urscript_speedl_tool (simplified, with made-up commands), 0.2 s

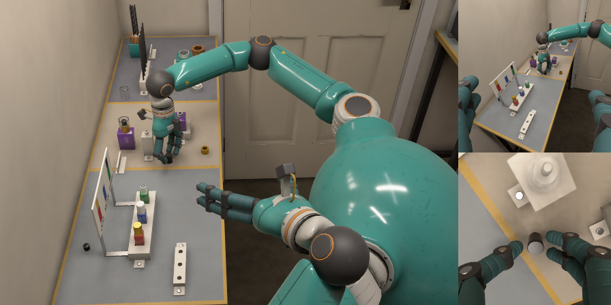R -170 908 1032, 1 100 0, 41 -1 91, 27, tips 0 -22 145, 12 21 147, -12 22 147. L 28 563 559, -45 33 83, 89 17 42, 126, tips 0 75 145, 12 -74 147, -12 -74 147. Base. Camera 937, 0 66 75, 100 0 0

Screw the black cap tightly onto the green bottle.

right: speedl(in_tool([0.000, 0.000, 0.000, 0.00, 0.00, 0.00]), a=5)
right: rq_move(218)
right: set_thumb([0.000, 0.018, 0.000])
right: set_index([0.000, -0.023, 0.004])
right: set_middle([0.000, -0.025, 0.001])
left: speedl(in_tool([0.000, 0.000, 0.000, 0.00, 0.00, 0.00]), a=5)
left: rq_move(0)
left: set_thumb([0.000, 0.000, 0.000])
left: set_index([0.000, 0.000, 0.000])
left: set_middle([0.000, 0.000, 0.000])
set_base([0.000, 0.000, 0.00])
